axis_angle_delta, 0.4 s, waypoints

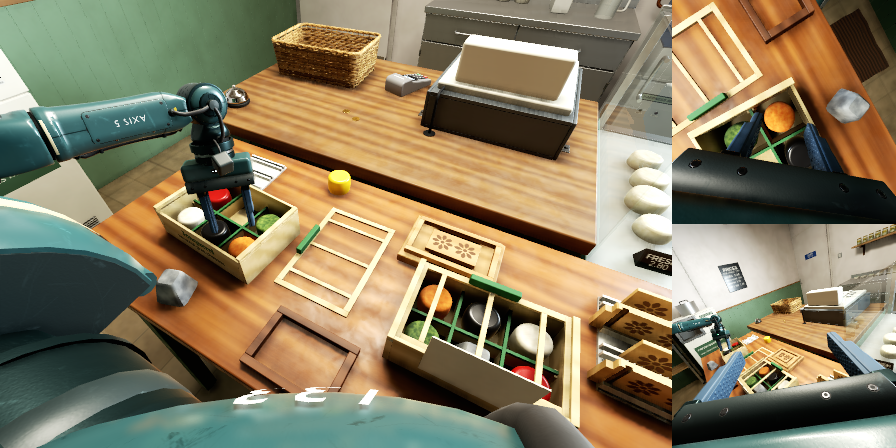R 379 -344 1208, 63 77 -7, 77 -63 -5, 110. L 370 418 967, -23 -23 -95, -70 71 0, 56. Base. Head 30 46. Camera 99 40 1399, 60 35 -72, 50 -87 0

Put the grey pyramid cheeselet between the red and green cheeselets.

right position: 0.0 0.0 0.0
left position: -2.3 0.8 1.4; rotation: -0.03 0.00 1.00 30.8; gripper: 5.6
base: 0.0 0.0 0.0
